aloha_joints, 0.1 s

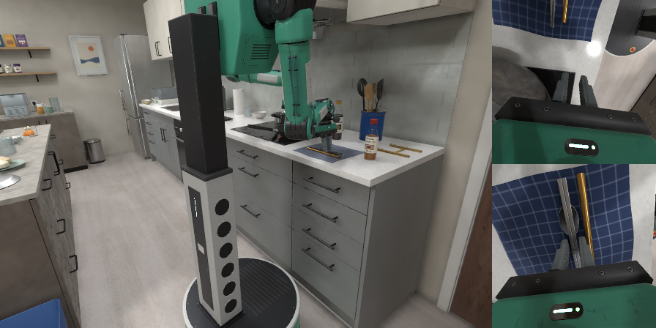R joints 10 -4 -22 85 -10 -102 120, 501 -117 20, -3 -20 -98, -99 16 0, 19. L joints 58 29 -90 106 57 -85 -20, 466 78 137, 1 3 -100, -99 16 0, 20. Torso joints 945. Base. Camera -603 -831 414, 59 73 -34, 76 -65 -5
[1.005, 0.506, -1.572, 1.848, 1.001, -1.481, -0.353, 0.18, 0.181, -0.071, -0.378, 1.483, -0.179, -1.774, 2.087, 0.17, 0.945, 0.000, 0.000, 0.000]

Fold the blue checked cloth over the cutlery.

[1.005, 0.506, -1.572, 1.848, 1.001, -1.481, -0.353, 0.18, 0.181, -0.071, -0.377, 1.505, -0.180, -1.796, 2.082, 0.23, 0.945, 0.000, 0.000, 0.000]
